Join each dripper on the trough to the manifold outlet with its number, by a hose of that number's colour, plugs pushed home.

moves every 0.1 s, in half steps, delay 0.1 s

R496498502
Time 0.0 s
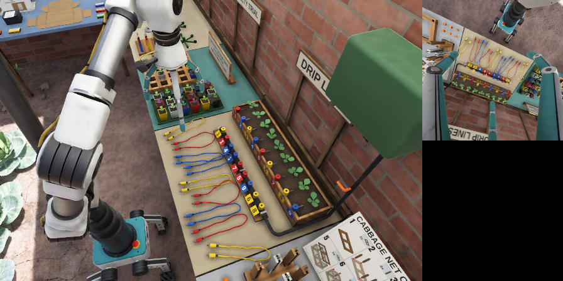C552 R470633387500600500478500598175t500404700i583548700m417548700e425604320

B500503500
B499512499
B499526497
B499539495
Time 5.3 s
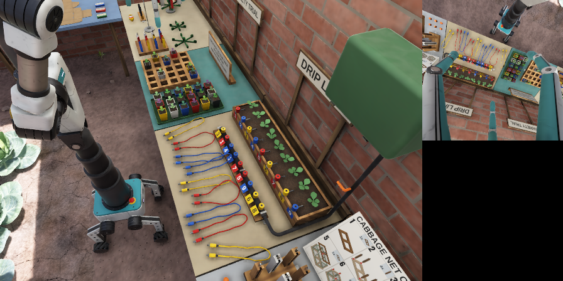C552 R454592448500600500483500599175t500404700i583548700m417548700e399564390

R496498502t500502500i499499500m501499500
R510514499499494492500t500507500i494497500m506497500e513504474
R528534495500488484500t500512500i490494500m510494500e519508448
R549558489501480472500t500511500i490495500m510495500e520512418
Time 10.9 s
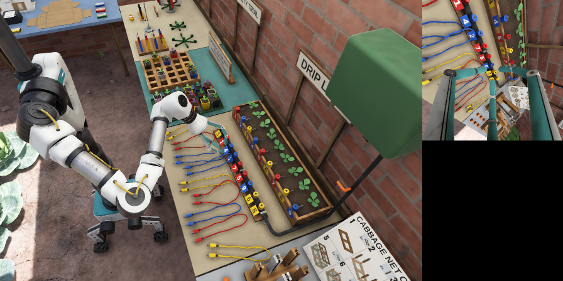C552 R503728413552585491565454439033t500477700i520511699m480511699e432688338

R472550461513542533500
R472554459513542533500
R470556459513540533500
R470558459514540535500
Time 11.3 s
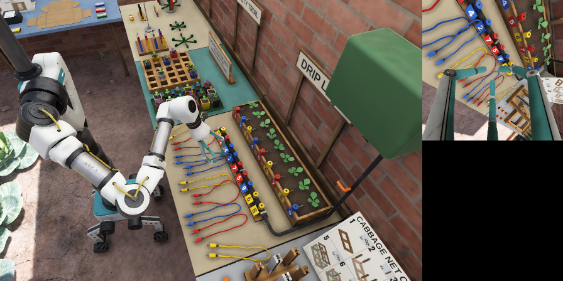C552 R498736408536592488558467425033t500477700i520511699m480511699e431691338

R467562457512540535500
R467564457512540535500e484508484
R465566457512540535500e490490477
R465564457510540535500e489486475
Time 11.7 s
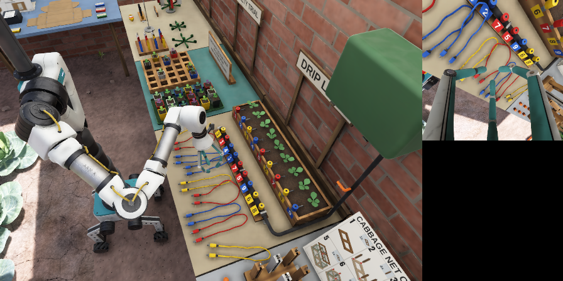C552 R492747401516598488545482412033t500477700i520511699m480511699e428693336

R465566455510540535500e488494479
R465568455508540537500e487506487
R463570458508540537500
R463568458508540537500
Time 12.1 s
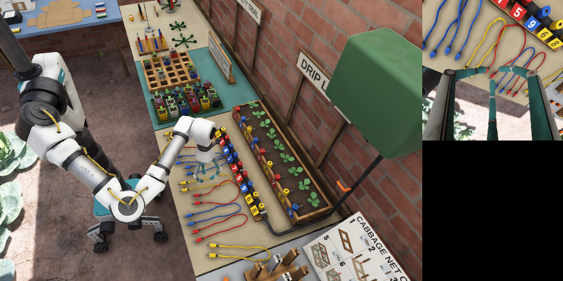C552 R486757394494599492528494404033t500477700i520511699m480511699e427692334

R462566460506540536500
R469556469505530528500
R476548480502520518500
R485544491
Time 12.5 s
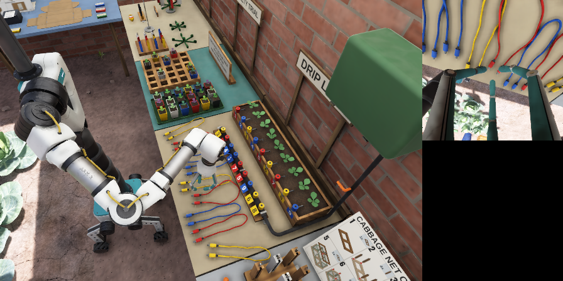C552 R480767389477597497511500401033t500477700i520511699m480511699e425695333

R490546499
R494538501500500500500
hold
hold
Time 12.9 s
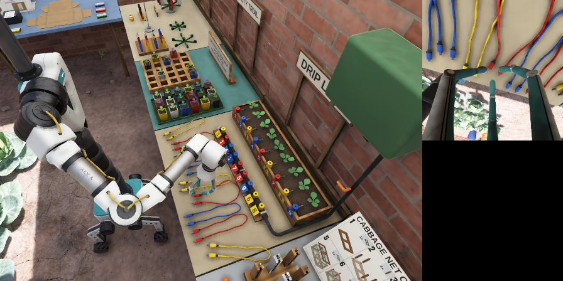C552 R479773388475597498509500400033t500477700i520511699m480511699e424698334

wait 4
R496496502
R494496505
hold
hold
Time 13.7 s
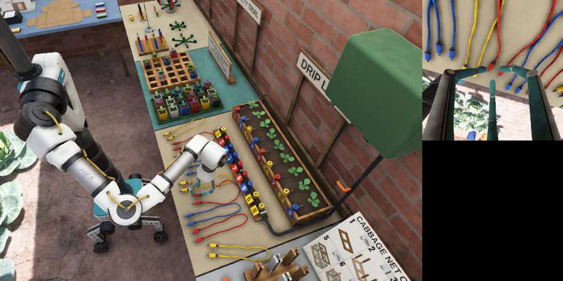C552 R478774389476597498509500400033t500477700i520511699m480511699e423698334

R498496502
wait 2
R496508502
R494518501
R494520501
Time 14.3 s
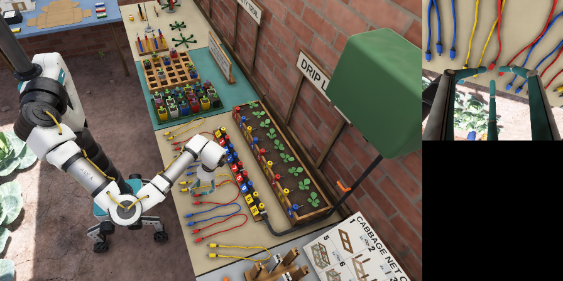C552 R478775389476597498509500400033t500477700i520511699m480511699e423698334

hold
hold
hold
hold
R498506502
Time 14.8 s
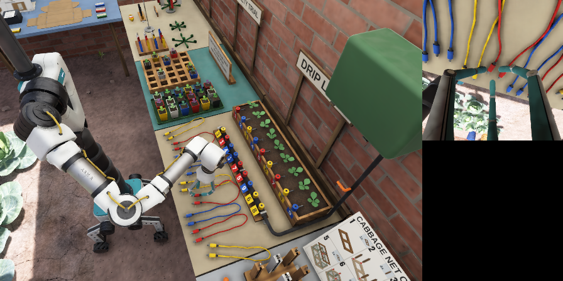C552 R478776389476597498509500400033t500477700i520511699m480511699e423699334

R500514502
R500530500
R500538500500498498500
R498542500
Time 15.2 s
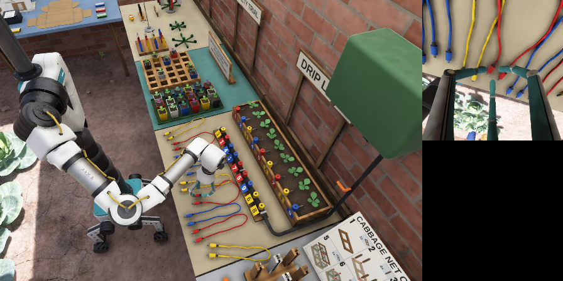C552 R478780389475597498509500400033t500477700i520511699m480511699e423700335

R496540498
R494532501
R494524501
hold
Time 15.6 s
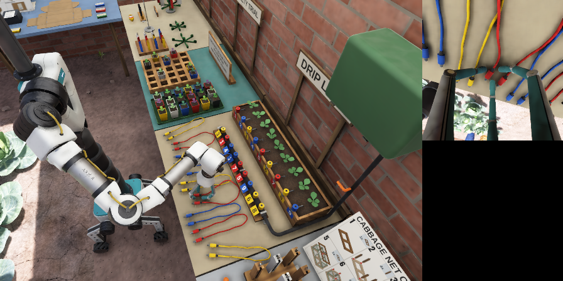C552 R478786388476597498510500401033t500477700i519511699m480511699e422702336

hold
hold
Rt500505500i499499502m504498500
R492506503
R492506503t500505500i499499502m504498500
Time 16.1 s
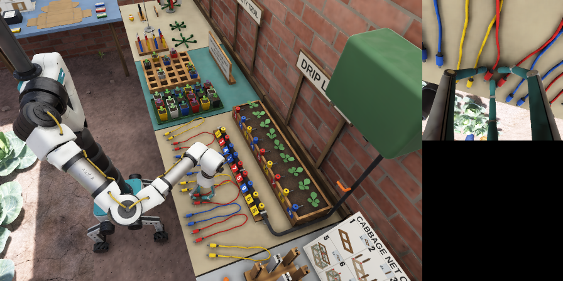C552 R478786388477597497510500401027t500480700i517510698m482510699e422702336

Rt500505500i498498501m504498500
Rt500505500m504498500
Rt500501500i499499502m504497500
Ri499499502m499500500
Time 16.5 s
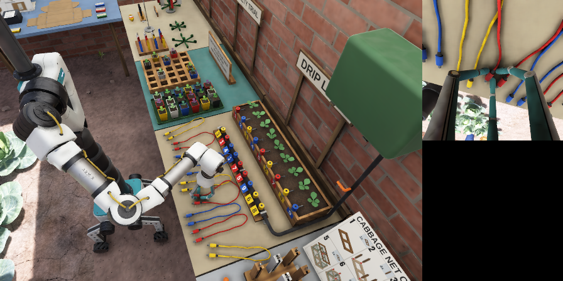C552 R478786388477597497510500401018t500485700i512508698m486509700e421702336

Ri499499502m499500500
Ri498498502
Ri498498501
Rt500509497i495496498m509494497
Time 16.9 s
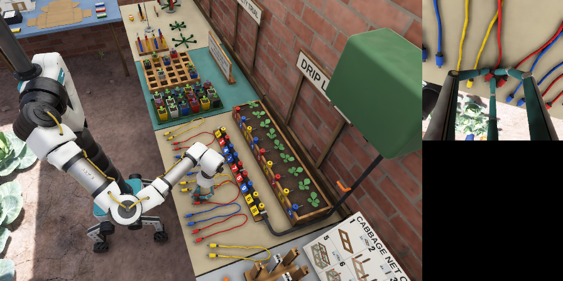C552 R478786388477597497510500401016t500484700i508506699m485509700e422702336

Rt500517494i487491493m519489492
Rt500522491i480486489m524485488
Rt500521492i480486490m521485490
hold
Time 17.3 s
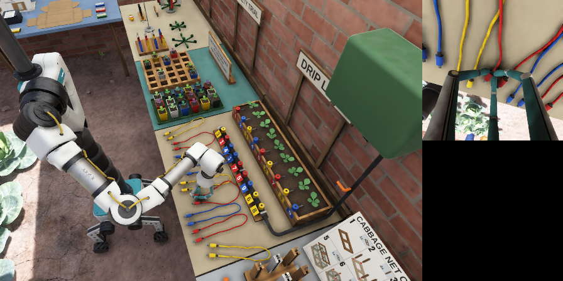C552 R478787389476597498510500401007t500486698i505506697m495507696e421703336

hold
R496492500
R498482500
R500466502500500498500e503482488
R505450508501498492500t500514496i489491495m510490496
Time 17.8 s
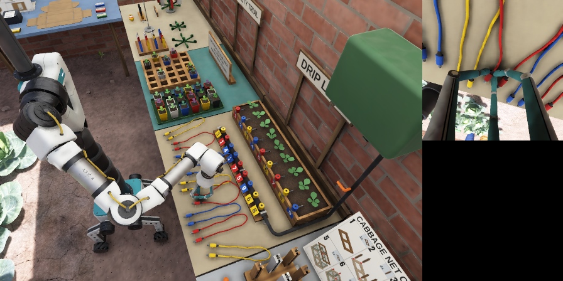C552 R478786388476597498510500401007t500486698i505506697m495507697e422702336

R512444515504496483500
R520444522509492475500m510490495
R529450529512490465500t500515495i488490494
R534456535514488458500
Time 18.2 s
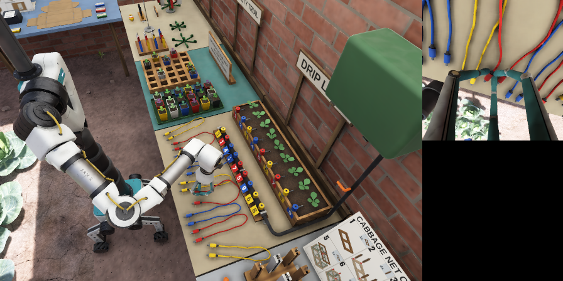C552 R481778391485599500513502401007t500486699i505506697m495507697e420699332

R538460538515488454500
R538460540515488454500
R540462538515486452500
R540462540515486452500
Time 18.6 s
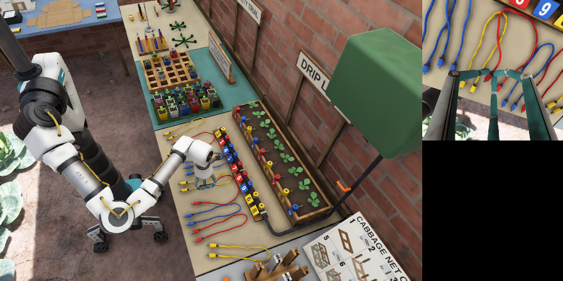C552 R488772397508599507520506402007t500486699i505506697m495507697e416698327

R540464538515486452500
R540462540515486452500
R540464538515486452500e465504473
R540464538515486452500e465506475
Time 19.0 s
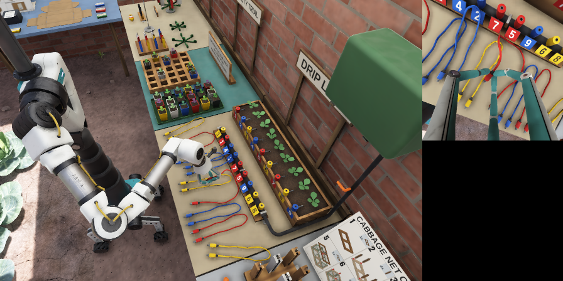C552 R496767403531594517529507405007t500486699i505506697m495507697e411700323

R540466538517486452500e464510480
R540466540517486452500e462518486
R542466540517486450500e463522490
R542468540515486450500
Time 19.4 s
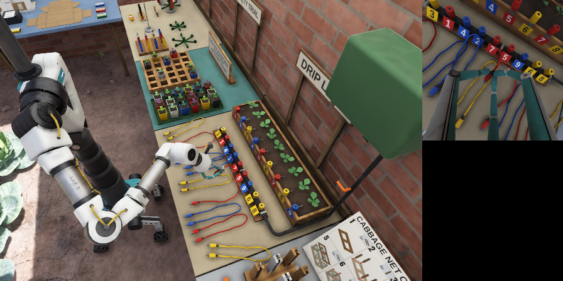C552 R504761409551581527537507408007t500486699i505506697m495507697e406702321

R542470538515486450500
R544474538515488450500
R548482537515488452500
R552492537515486452500t500516494i486489493m512489494
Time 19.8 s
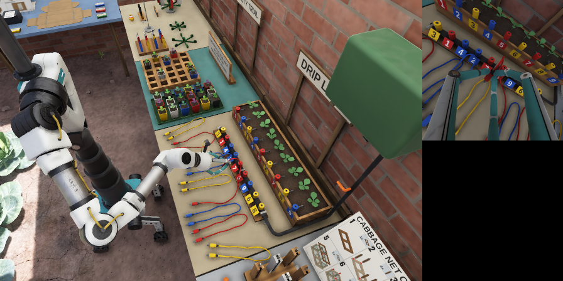C552 R513755416568563537545504411007t500486699i505506697m495507697e401708323

R556502534515486450500
R556510534515486450500t500515495i488490494m510489495
R553518531515488454500t500517495i485489493m513488494
R549524527514488458500t500519493i483487491m516487492
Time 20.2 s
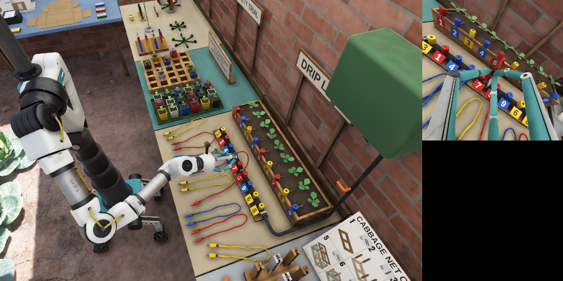C552 R522754422578541547552499415007t500486699i505506697m495507697e395721332

R540532522511492467500t500517494i485489493m513488494
R530536517508494477500t500515495i488490494m511489495
R517534512
R509526507501498494500
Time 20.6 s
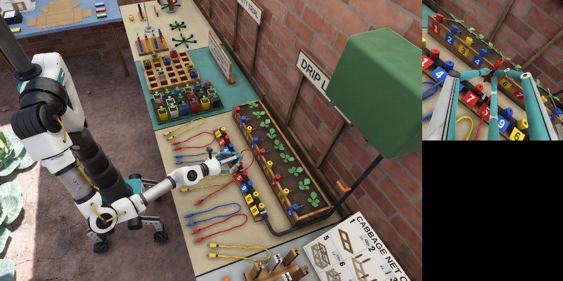C552 R529758426581525553556495417007t500486699i505506697m495507697e391731346

R502514504
R500506502
hold
hold
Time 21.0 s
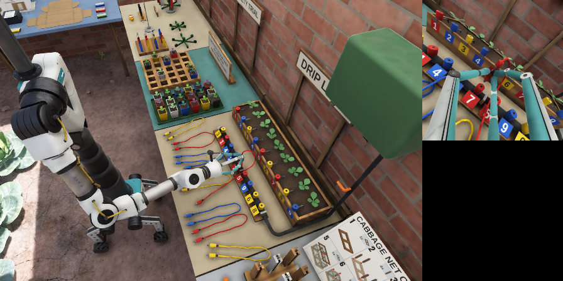C552 R530761426581523554556494417007t500486699i505506697m495507697e390733348

hold
R498502500498500500500t500518494i485488493m514488493
R496506500496500502500t500520493i483487491m516486492
R496514498492500503500i482487491
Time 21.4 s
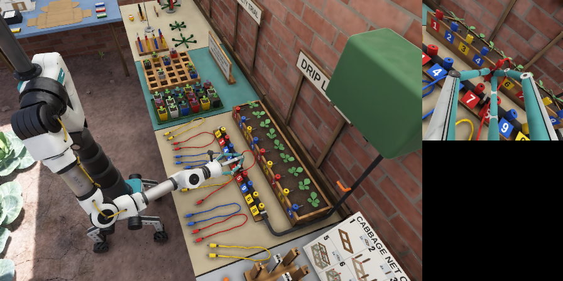C552 R530762426581524553556494417007t500486699i504506697m495507697e390733348

R496518498490500505500
R496522500m517486492
R496522500
R496524500
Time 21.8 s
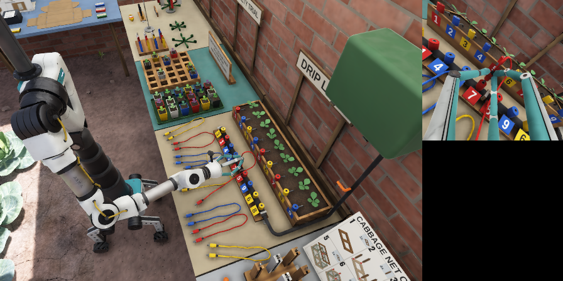C552 R530765426581528552556492418007t500486699i504506697m495507697e391732347

R496526498
R498530496t500522492i480486490m518485491
R497536494t500524490i477484487m521483488
R499536494498500502500t500527489i473482485m523481486
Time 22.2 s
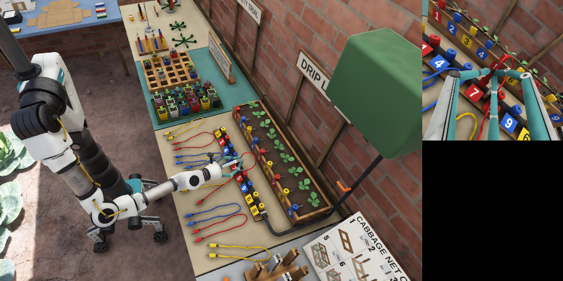C552 R530767426581527553556492418006t500486699i506505698m497507697e391733349

R497540492t500528488i471481483m524481485
R499542488
R499542486
R499534486
